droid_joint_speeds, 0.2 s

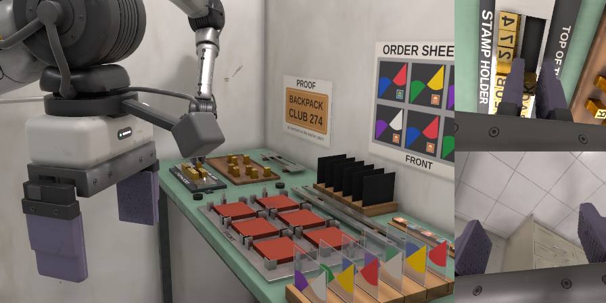R joints 5 47 4 105 50 -108 9, 410 -485 1170, 0 0 -100, 0 -100 0, 94. L joints 6 77 -89 111 26 -53 22, 53 482 948, -23 25 -94, 73 68 1, 16. Torso joints 649. Base. Camera 626 -766 1326, -34 91 -25, 94 35 -2

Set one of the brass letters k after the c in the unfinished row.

[0.00, 0.00, 0.00, 0.00, 0.00, 0.00, 0.00, 0.00, 0.00, -0.01, 0.01, -0.03, 0.01, 0.01, -0.02, 1.00, 0.000, 0.000, 0.000, 0.00]
